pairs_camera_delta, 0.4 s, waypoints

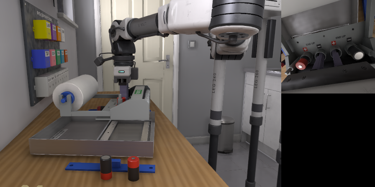R -52 30 749, 1 98 20, 5 -20 98, 26. Base. Camera 278, -1 -98 -19

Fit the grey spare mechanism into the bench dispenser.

position x=+1 y=+52 z=-15 rotation rx=-0.5 ry=+0.6 rz=+0.7 grip=-26 | base forward=+0 left=+0 turn_left=+0.0
